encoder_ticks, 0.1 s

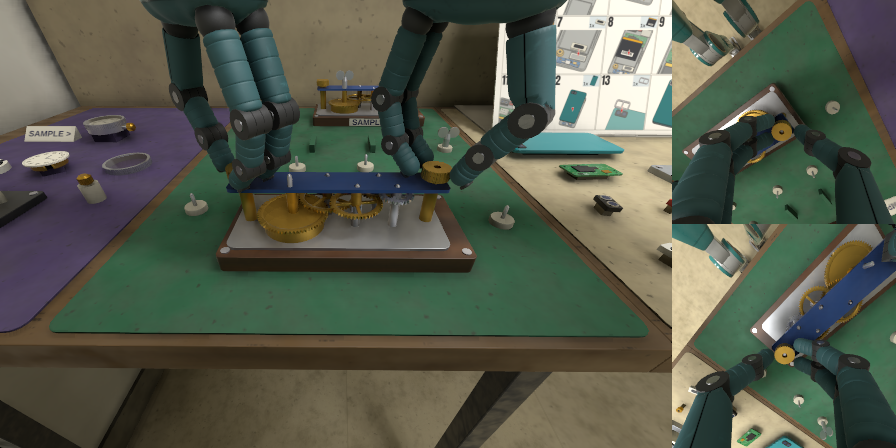R joints 96 52 -67 121 -93 92 -138, 392 -80 76, -1 0 -100, 67 74 0, 21, tips 0 -19 145, 12 19 146, -12 18 146. L joints 131 52 -110 120 -78 59 138, 394 79 75, -1 0 -100, 63 78 -1, 21, tips 0 20 146, 12 -18 147, -12 -19 147. Torso joints 422. Base. Head 0 37. Camera 188 0 166, 80 0 -60, 0 -100 0
3139,2636,1281,3426,990,3097,480,21,0,-19,145,12,19,146,-12,18,146,3543,2641,793,3419,1166,2715,3616,21,0,20,146,12,-18,147,-12,-19,147,422,0,0,2048,2049,2468

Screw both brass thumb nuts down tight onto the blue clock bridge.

3141,2637,1277,3424,990,3095,183,21,0,-19,145,12,19,146,-12,18,146,3560,2638,771,3419,1180,2694,3902,21,0,20,146,12,-18,146,-12,-18,147,422,0,0,2048,2049,2468
